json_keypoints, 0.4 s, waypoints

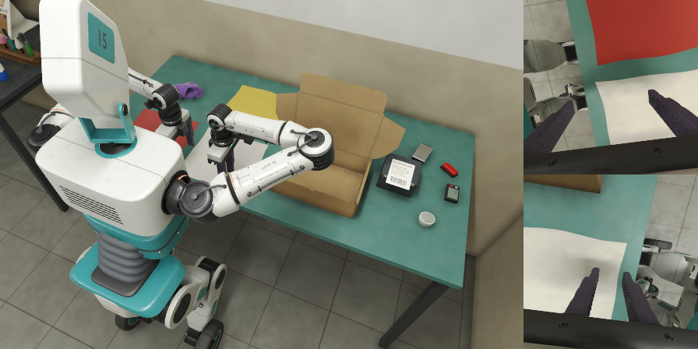R 306 -162 63, 0 0 -100, -100 -1 0, 40. L 305 17 77, 0 0 -100, 100 1 0, 128. Base. Camera -360 -579 1018, 58 25 -77, 40 -91 1
{"right": {"points": [305.3, -162.0, 182.9, 335.8, -162.0, 63.0, 275.7, -162.6, 62.8]}, "left": {"points": [305.3, 17.2, 197.4, 379.1, 18.1, 77.3, 231.1, 15.9, 77.6]}, "base": [0.0, 0.0, 0.000]}

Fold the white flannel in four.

{"right": {"points": [309.2, -161.9, 163.9, 339.7, -161.9, 44.0, 279.6, -162.4, 43.7]}, "left": {"points": [307.8, 19.1, 170.1, 361.6, 19.8, 50.1, 253.6, 18.2, 50.2]}, "base": [-0.1, 0.0, 0.000]}
